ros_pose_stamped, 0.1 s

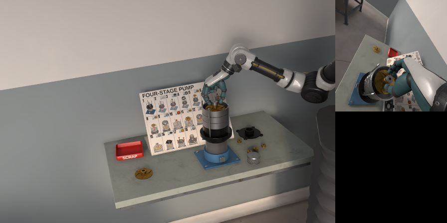R 514 -378 282, 0 0 -100, 98 22 0, 31, tips 15 24 124, 24 70 125, 7 69 125, -10 40 63, -21 39 59. Base. Camera 259 943 880, 30 -85 -43, -95 -29 -9
pose: {position: {x: 0.5143, y: -0.3784, z: 0.2817}, orientation: {x: -0.624, y: -0.782, z: -0.001, w: 0.001}}
gripper: {position: 0.0307}
thumb: {thumb_x: 0.0149, thumb_y: 0.0236, thumb_z: 0.1239}
index: {index_x: 0.0240, index_y: 0.0695, index_z: 0.1249}
middle: {middle_x: 0.0065, middle_y: 0.0691, middle_z: 0.1249}
ring: {ring_x: -0.0100, ring_y: 0.0402, ring_z: 0.0632}
little: {little_x: -0.0212, little_y: 0.0388, little_z: 0.0587}
base: {forward: 0.0000, left: 0.0000, turn_left: 0.000}

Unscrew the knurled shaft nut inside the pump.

pose: {position: {x: 0.5144, y: -0.3784, z: 0.2811}, orientation: {x: -0.797, y: -0.604, z: -0.001, w: 0.001}}
gripper: {position: 0.0306}
thumb: {thumb_x: 0.0151, thumb_y: 0.0230, thumb_z: 0.1240}
index: {index_x: 0.0239, index_y: 0.0699, index_z: 0.1253}
ring: {ring_x: -0.0100, ring_y: 0.0402, ring_z: 0.0653}
little: {little_x: -0.0207, little_y: 0.0389, little_z: 0.0592}
